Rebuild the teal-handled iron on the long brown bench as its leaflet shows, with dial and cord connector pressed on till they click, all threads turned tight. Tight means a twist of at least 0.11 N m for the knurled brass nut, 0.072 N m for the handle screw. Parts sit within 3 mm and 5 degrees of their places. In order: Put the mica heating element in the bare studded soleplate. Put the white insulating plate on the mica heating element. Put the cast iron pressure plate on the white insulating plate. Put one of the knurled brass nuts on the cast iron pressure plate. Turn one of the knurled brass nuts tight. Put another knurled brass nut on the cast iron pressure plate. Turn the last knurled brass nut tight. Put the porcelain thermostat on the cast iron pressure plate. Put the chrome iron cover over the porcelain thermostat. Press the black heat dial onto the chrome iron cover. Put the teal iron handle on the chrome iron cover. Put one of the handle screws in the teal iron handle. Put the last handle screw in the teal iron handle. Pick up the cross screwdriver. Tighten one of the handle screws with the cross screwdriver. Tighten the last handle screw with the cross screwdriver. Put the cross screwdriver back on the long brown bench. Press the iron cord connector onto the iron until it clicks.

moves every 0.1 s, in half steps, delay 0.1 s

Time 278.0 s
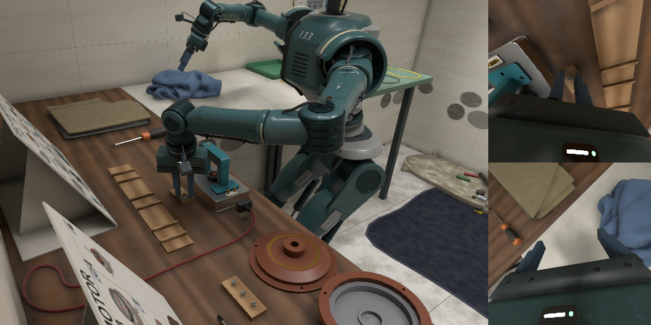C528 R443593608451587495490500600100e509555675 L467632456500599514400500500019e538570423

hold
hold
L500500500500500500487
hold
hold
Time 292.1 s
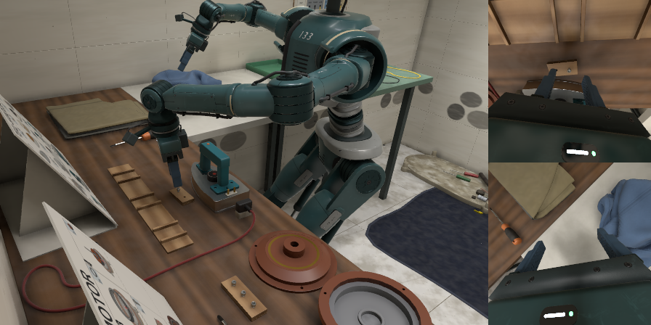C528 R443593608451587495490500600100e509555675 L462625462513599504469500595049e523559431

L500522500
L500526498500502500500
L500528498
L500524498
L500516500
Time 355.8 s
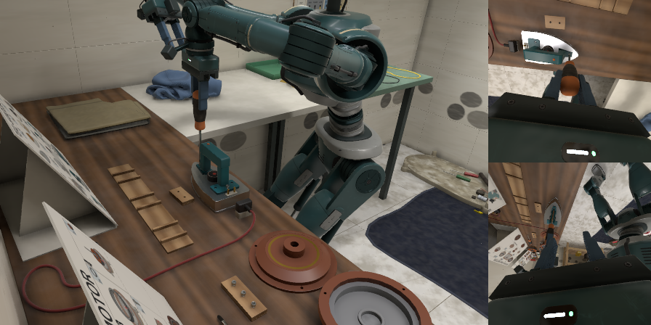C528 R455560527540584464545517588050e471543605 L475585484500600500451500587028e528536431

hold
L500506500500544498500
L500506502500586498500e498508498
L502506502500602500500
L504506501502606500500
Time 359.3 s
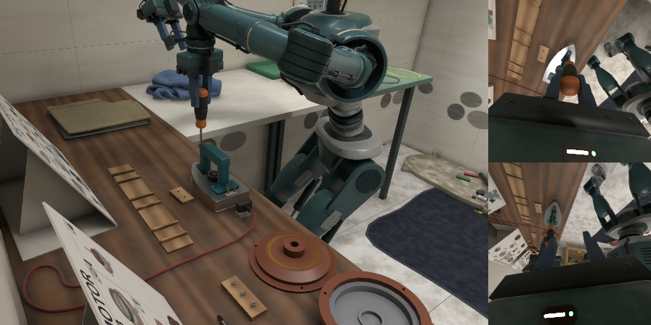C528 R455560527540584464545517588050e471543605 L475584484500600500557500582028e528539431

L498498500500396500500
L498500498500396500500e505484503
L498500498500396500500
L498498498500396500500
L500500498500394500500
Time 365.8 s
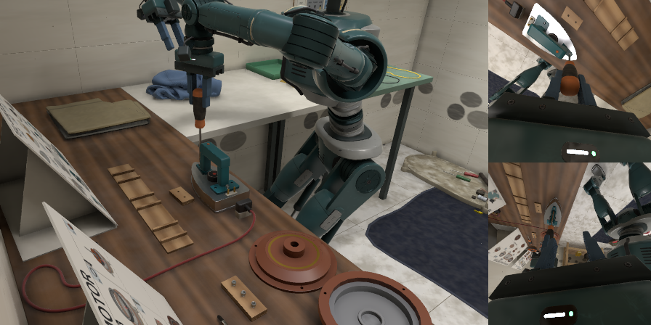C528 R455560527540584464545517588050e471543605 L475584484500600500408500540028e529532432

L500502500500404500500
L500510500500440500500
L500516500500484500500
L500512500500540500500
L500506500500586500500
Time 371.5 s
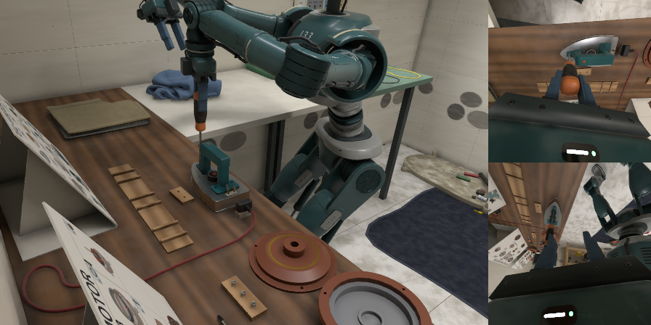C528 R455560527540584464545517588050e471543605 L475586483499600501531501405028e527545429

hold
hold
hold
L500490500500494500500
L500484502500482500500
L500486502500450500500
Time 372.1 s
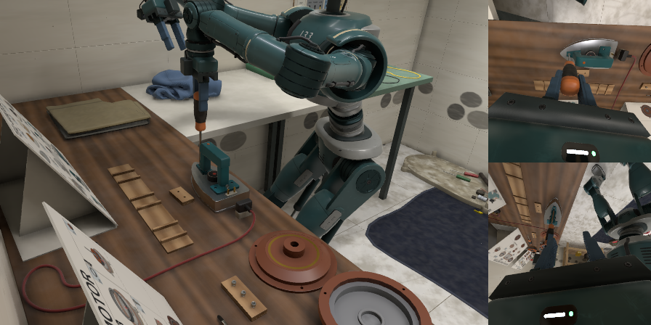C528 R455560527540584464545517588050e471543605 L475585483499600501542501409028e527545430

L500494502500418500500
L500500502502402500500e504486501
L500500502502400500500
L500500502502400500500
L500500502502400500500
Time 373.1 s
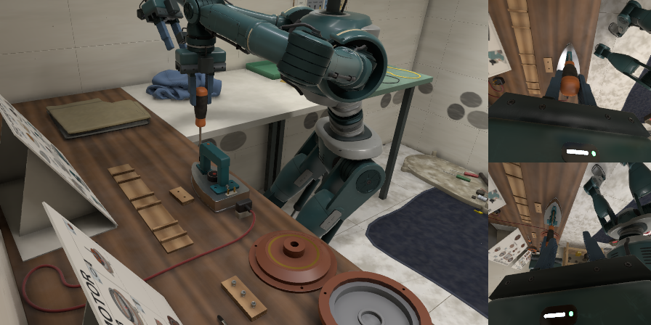C528 R455560527540584464545517588050e471543605 L475583484499600501586501550028e528539431

L498500500502400500500
L498498500502400500500
L498500500500400498500
L498500500500400498500e503484504
L500500500500398500500
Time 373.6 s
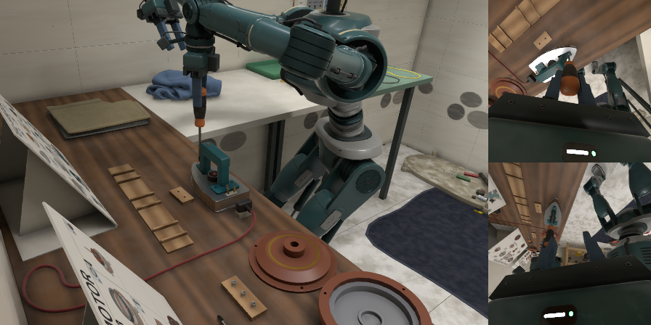C528 R455560527540584464545517588050e471543605 L475583484499600501510499599028e528537431

L500498498502400500500
L500498498502406500500
L498490498500436500500
L500478500500470500500
L500460502500482500500
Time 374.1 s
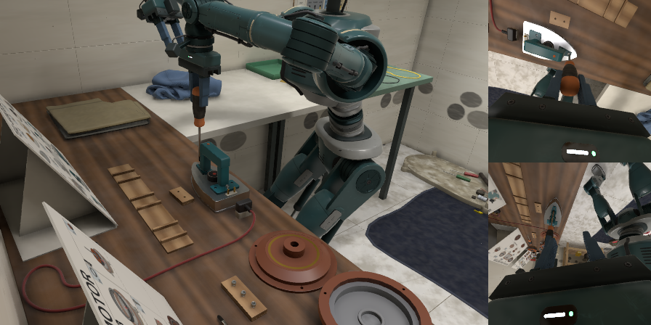C528 R455560527540584464545517588050e471543605 L474583484499600501433499574028e529534432

L500444500500478498500e502470512
L502430498500470498500e507464513
L507424493500466498500e511466512
L514434479500466500500
L524446467500464500500
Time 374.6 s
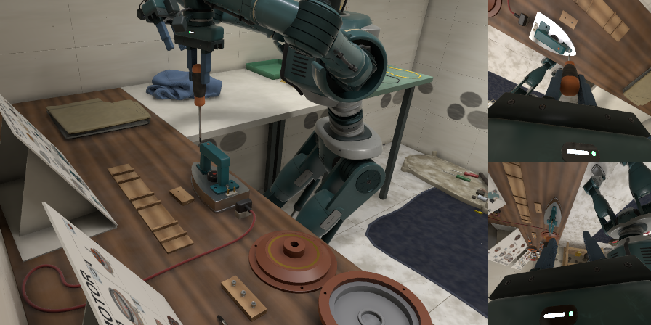C528 R455560527540584464545517588050e471544605 L475567483500600500417500556028e531526434

L533464453500464500500
L540480443500464498500
L545492438500464498500
L545498438500466500500
L545506438500466500500
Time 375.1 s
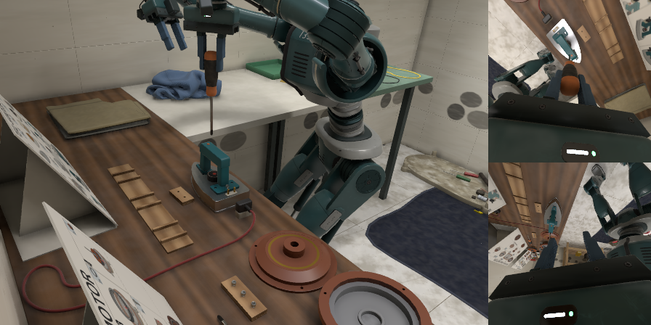C528 R455560527540584464545517588050e471544605 L484558470500600500403500525028e542527429

L543514441500464498500
L535524448498464498500
L528534458498464500500
L519544474500464500500
L511550486500466500500e524522489
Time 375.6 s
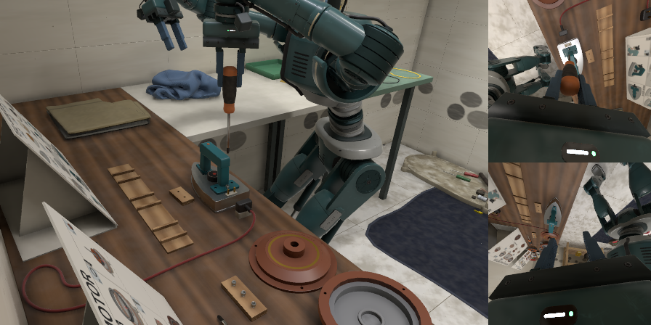C528 R455560527540584464545517588050e471544605 L494563456500600499400499491028e555536421

L503548493500470498500e515514493
L502540498500474500500
L500530500500480500500
L500518500500488500500
L500508500500494500500
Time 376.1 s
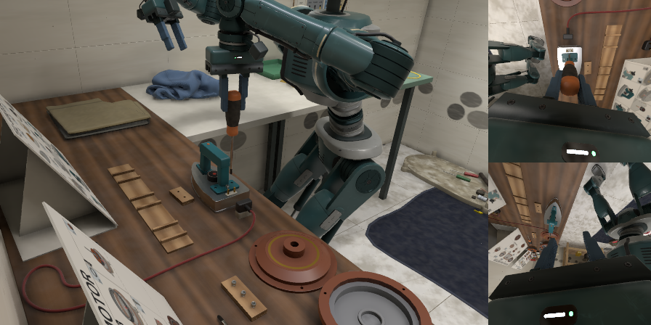C528 R455560527540584464545517588050e471543605 L496575454500600500406500465028e559541419

L500502500
hold
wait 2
L498502502
L496506503
L495512505
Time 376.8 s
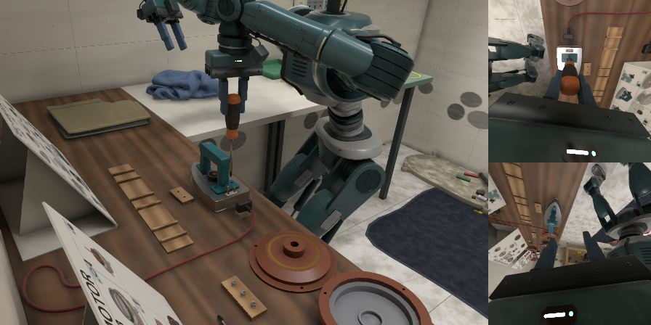C528 R455560527540584464545517588050e471543605 L495576454500600500407500463028e559541419

L494518509
L492518510
L492518510
L493514507
L497508505
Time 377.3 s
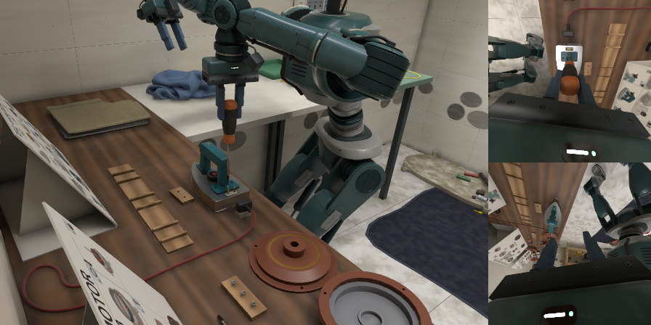C528 R455560527540584464545517588050e471543605 L494581456500600500407500463028e557541419

hold
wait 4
L500500500
L500502500
L500504500
L500506500
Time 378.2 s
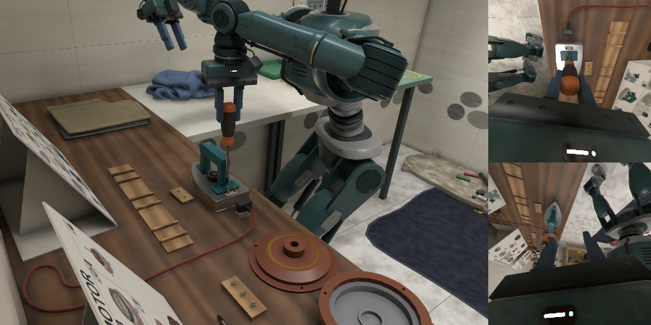C528 R455560527540584464545517588050e471543605 L493582456500600500407500463028e557541419

L500508500
L500508500
L500510500
L500510500
L498510500
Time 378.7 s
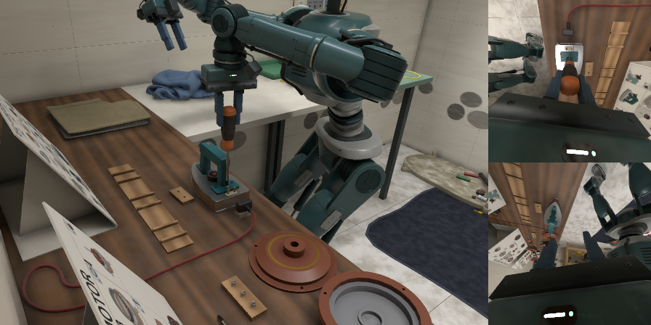C528 R455560527540584464545517588050e471543605 L493584456500600500407500463028e557542419

L500500500
hold
hold
L498500500
hold
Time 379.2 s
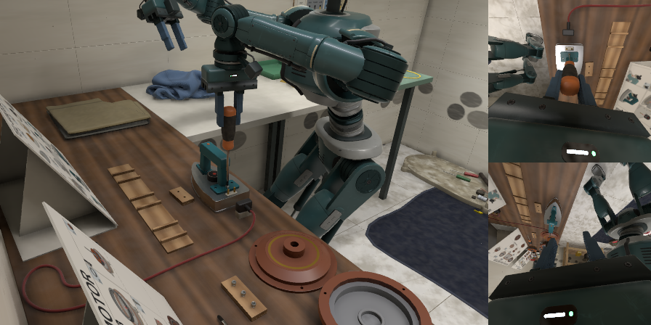C528 R455560527540584464545517588050e471543605 L493584456500600500407500463028e557542419

hold
L498498502
L496496503
L496502503
L498510500502506502500
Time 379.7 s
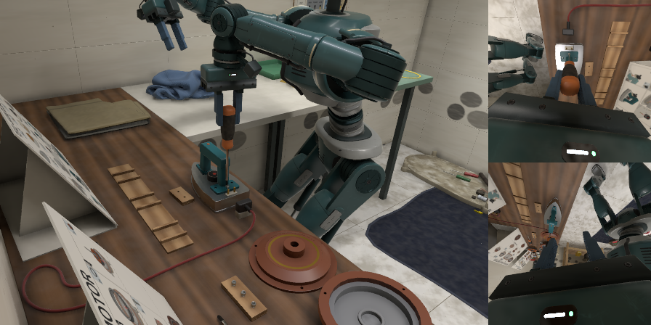C528 R455560527540584464545517588050e471543605 L493584457500600499407500463028e557542419

L500512500502544502500
L500512502502586502500
L498512502502606502500
L498510502502610502500e502504500
L498508502502610502500
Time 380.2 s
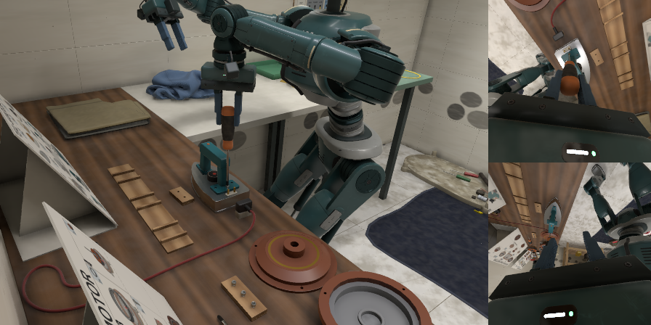C528 R455560527540584464545517588050e471543605 L493584457501600499403501524028e556543419

L499508504502602502500
L498508502502564502500
L498508502504524501500
hold
hold
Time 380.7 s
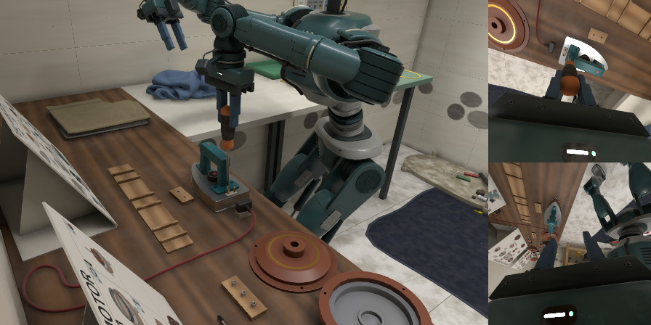C528 R455560527540584464545517588050e471543605 L493584457501600499433502574028e556543419

L500510502504542501500
L500510502504586501500
L500510502504602501500e506504499
L500508502504604501500
L500508502502606502500
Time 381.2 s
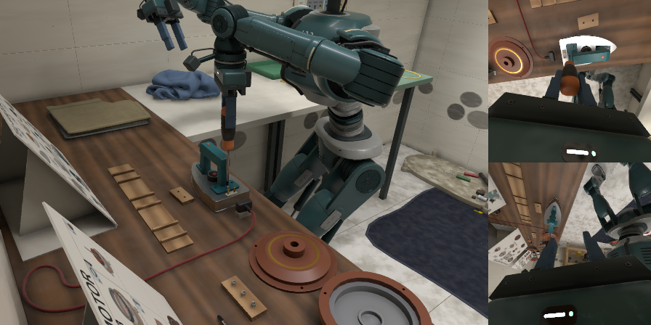C528 R455560527540584464545517588050e471543605 L493585457500600499486501599028e556544419

L500508502502604502500
L500508500504604501500
L500508500504604501500
L500508500504604501500e508504498
L500508500502604500500e506500499
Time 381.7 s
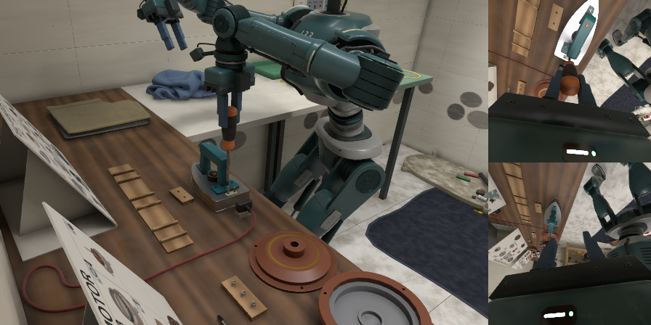C528 R455560527540584464545517588050e471543605 L494585457500600499574501567028e556546419

L500508500502604500500e504502499
L500508498502606500500
L500508498502606502500
L500508498502606500500
L498508498502604500500
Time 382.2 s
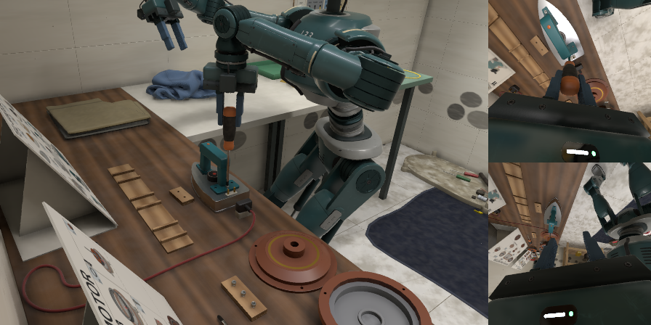C528 R455560527540584464545517588050e471543605 L494585457500600499597500477028e556546418

L498508498502604500500
L498508498502604502500e504502499
L498506498502596502500
L498498498502560502500
L500488498502516502500
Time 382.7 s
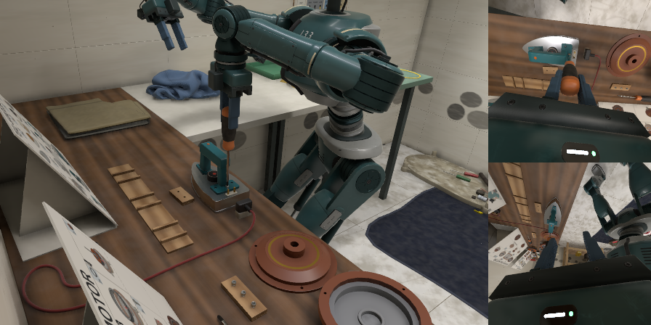C528 R455560527540584464545517588050e471543605 L494585456500600500547500412028e556547418

L502488500500462502500
L502494502500418500500
L500498502500398498500
L500500502500396500500e502492502
L500500502500396500500
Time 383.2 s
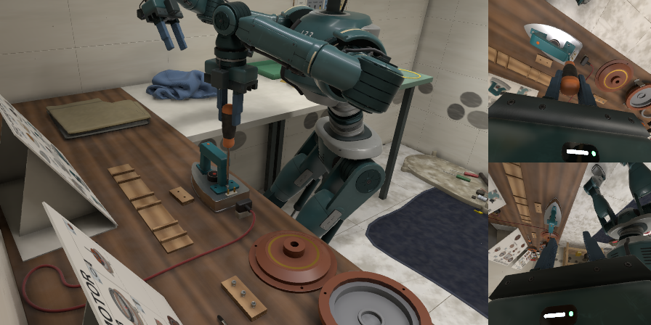C528 R455560527540584464545517588050e471543605 L494583456500600500578500438028e556547418

L502498502500396500500
L500500502500396500500
L500502502500396500500
L498500500502396500500e502490502
L498500500500396500500
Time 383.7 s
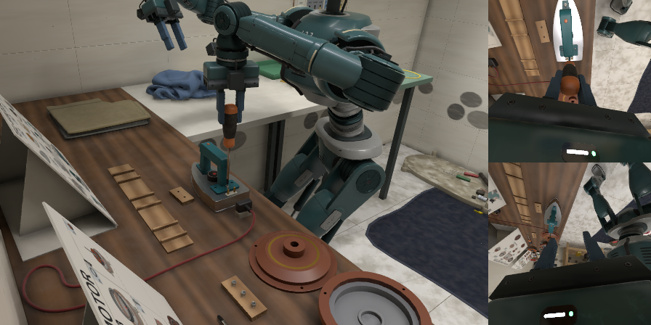C528 R455560527540584464545517588050e471543605 L494583457500600500592500540028e556546418

L498498502500396500500
L500500502500396500500
L498500500500396500500
L498500500500396500500
L498498500500394500500e500490502
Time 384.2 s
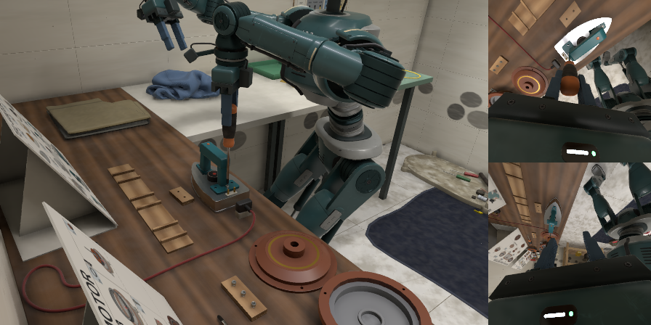C528 R455560527540584464545517588050e471543605 L494583457500600500519500598028e557545419

L498498500500396500500
L498500500500396500500
L500502498500396500500
L500500498500396500500
L500498498500394500500e502492502
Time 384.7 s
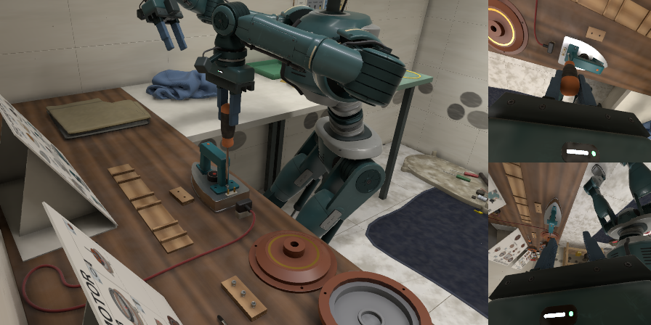C528 R455560527540584464545517588050e471543605 L493583457499600500436500577028e557543419

L500498498500394498500
L500500498500396500500
L500500498500396500500
L500502498502404500500e504494501
L500508500502440500500
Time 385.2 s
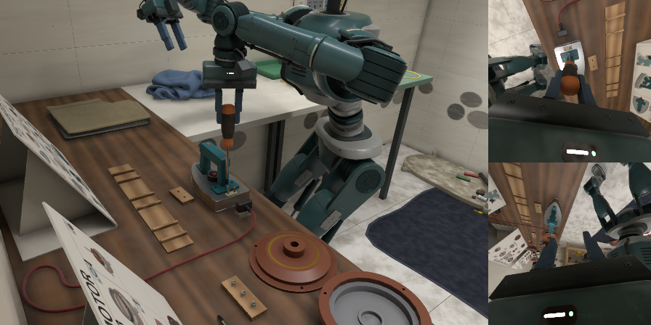C528 R455560527540584464545517588050e471543605 L493583456500600500402500480028e557543419

L500516502500484500500
L500514502500542500500
L500512500500586500500
L500512500500606500500
L500512500500610500500
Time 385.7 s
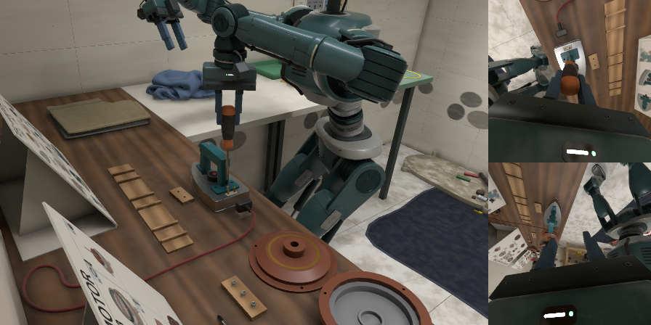C528 R455560527540584463545517588050e471543605 L493584457500600500400500494028e557542419

L500512500500612500500e502500500
L500512500500604500500
L500512500500566502500
hold
L498512498
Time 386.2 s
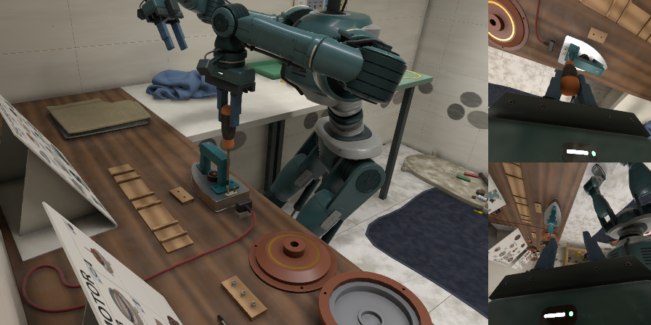C528 R455560527540584463545517588050e471543605 L494584457500600500432500574028e557543419

L498512498500502500500
hold
hold
L498508498
L498502498
L500494498
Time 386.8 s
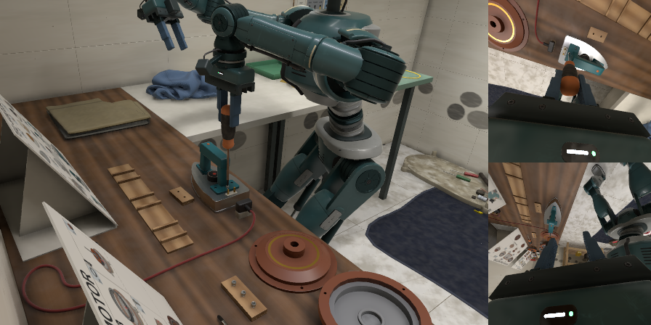C528 R455560527540584463545517588050e471543605 L493584457501600500433500574028e556543419

L500486500
L500484502
L500488500
L500492500
hold
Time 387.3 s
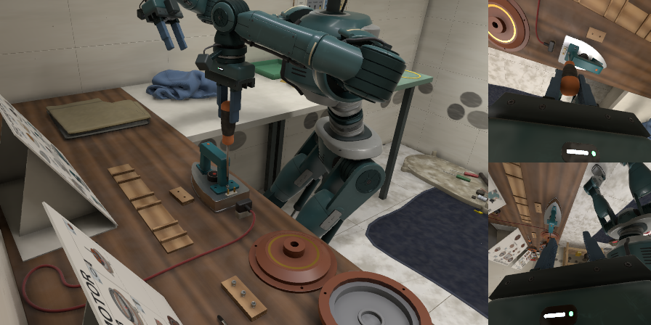C528 R455560527540584464545517588050e471543605 L493582457500600500433500574028e556542419

hold
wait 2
L500500500500496500500
L500500500500490500500
L500500498500482500500
L500500498500476500500
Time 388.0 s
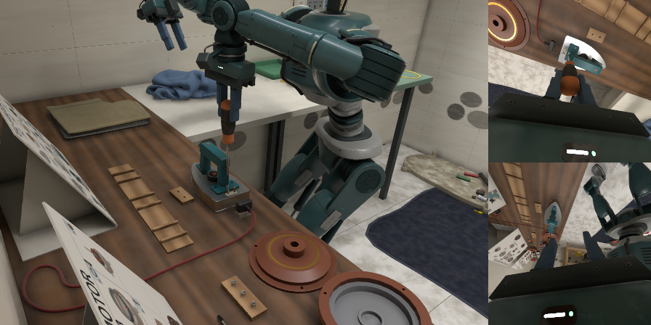C528 R455560527540584464545517588050e471543605 L493581457500600500431500573028e556542419

L500502500500470500500
L500502500500466500500
L500500500500464500500
L500500498500464500500
L502500498500464500500
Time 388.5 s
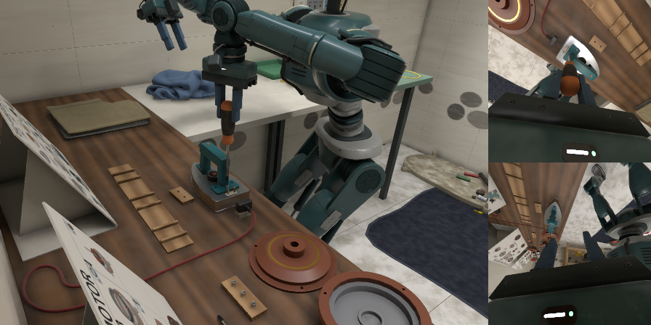C528 R455560527540584464545517588050e471543605 L493581457500600500415500552028e556542419

L502500500500464500500
L500500500500464500500
L500500500500464500500e504492501
L500500498500464500500
L500500498500464500500
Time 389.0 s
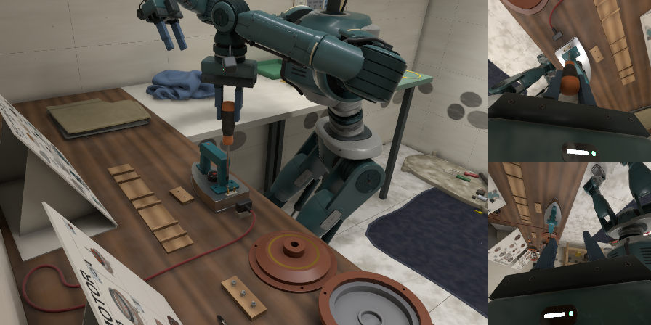C528 R455560527540584464545517588050e471543605 L493582457500600500401500517028e557542419

L500500500500464500500
L500500500500464500500
L500500500500464500500
L500500498500464500500
L500500498500468500500
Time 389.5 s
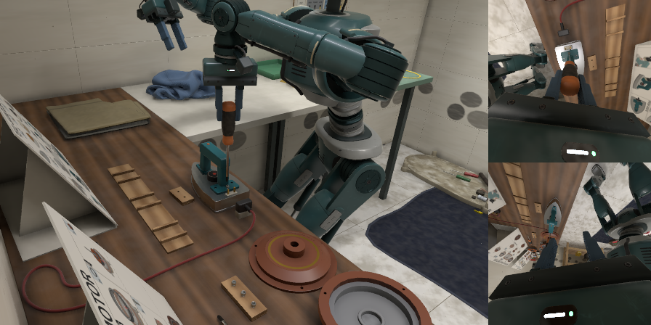C528 R455560527540584464545517588050e471543605 L493582456500600500402500483028e557541419

L502500500500474500500
L502500500500482500500
L500500500500488500500
hold
L500500500500498500500
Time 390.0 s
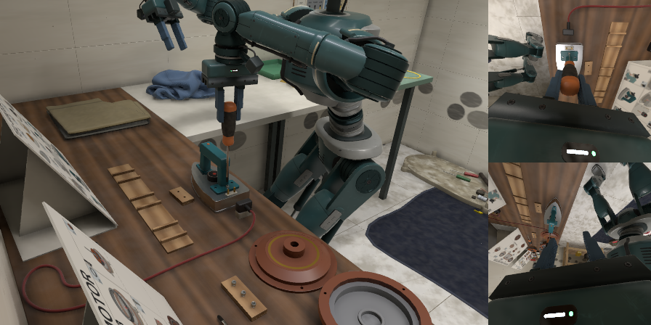C528 R455560527540584464545517588050e471543605 L493582456500600500408500461028e557542419

hold
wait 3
L500502502
hold
L498506500
L498508500
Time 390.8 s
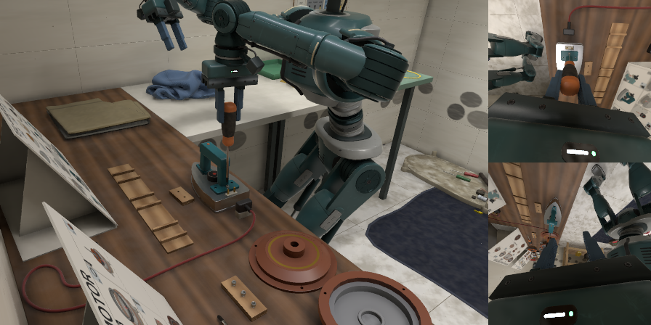C528 R455560527540584464545517588050e471543605 L493582456500600500408500461028e557542419

L500508502
L500508502
L500510500
L500510498
L500500500
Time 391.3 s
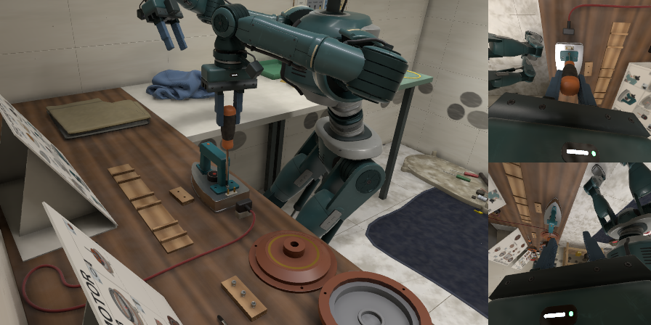C528 R455560527540584464545517588050e471543605 L493584457500600500408500461028e557542419

hold
hold
hold
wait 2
L500504500
L500506500500508500500
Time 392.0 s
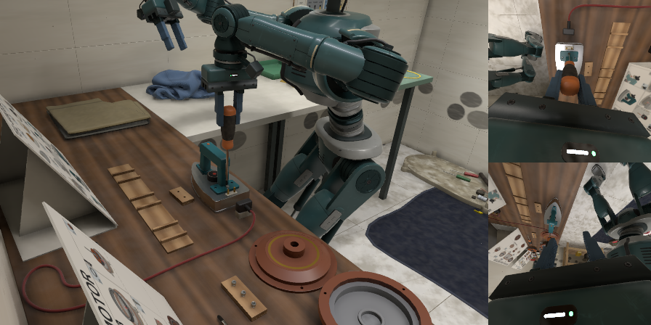C528 R455560527540584464545517588050e471543605 L493584457500600500408500461028e557542419

L500508500500546500500
L500508500500586500500
L500508500500604500500
L498504502500608500500
L498506502500610500500e502500500
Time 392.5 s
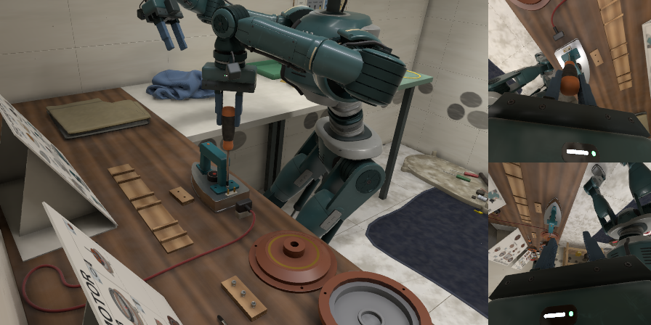C528 R455560527540584464545517588050e471543605 L493585457500600499402500522028e557544419

L500506502502602500500
L500506500502564502500
L500504500502524502500
hold
hold
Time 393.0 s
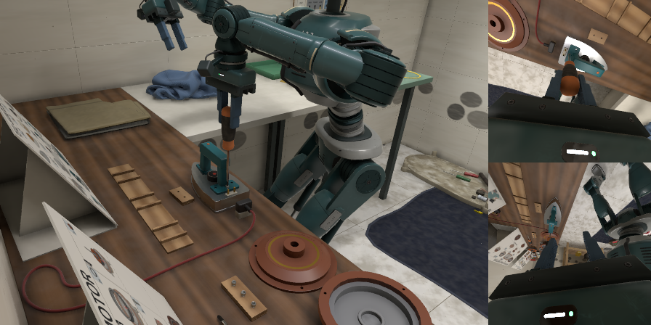C528 R455560527540584464545517588050e471544605 L494585457500600499431500573028e557544419

L498506502
L498506502502508500500
L498506500502544500500
L500508500502582500500
L500508502502598500500
L502508502502602500500e502502500
